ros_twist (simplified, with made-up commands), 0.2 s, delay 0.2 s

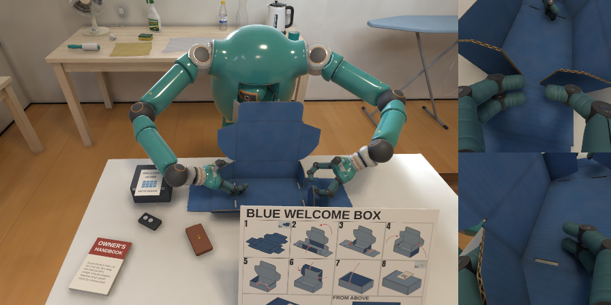R 491 -94 31, -35 85 -40, 94 30 -18, 70, tips 0 -44 144, 12 43 145, -12 43 145. L 549 144 48, 0 -78 -62, -97 -14 18, 22, tips 0 21 130, 12 -19 131, -12 -18 131. Base. Camera 1193 -158 734, -77 3 -64, 3 100 1

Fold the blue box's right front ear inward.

right_twist: {linear: {x: 0.000, y: 0.000, z: 0.000}, angular: {x: 0.00, y: 0.00, z: 0.00}}
right_gripper: {position: 0.083}
right_thumb: {thumb_x: 0.000, thumb_y: 0.000, thumb_z: 0.000}
right_index: {index_x: 0.000, index_y: 0.000, index_z: 0.000}
right_middle: {middle_x: 0.000, middle_y: 0.000, middle_z: 0.000}
left_twist: {linear: {x: 0.090, y: -0.022, z: 0.148}, angular: {x: -0.53, y: -0.19, z: 0.57}}
left_gripper: {position: 0.005}
left_thumb: {thumb_x: 0.000, thumb_y: -0.006, thumb_z: -0.019}
left_index: {index_x: 0.000, index_y: 0.038, index_z: -0.015}
left_middle: {middle_x: 0.000, middle_y: 0.035, middle_z: -0.015}
cmd_vel: {linear: {x: 0.000, y: 0.000}, angular: {z: 0.00}}
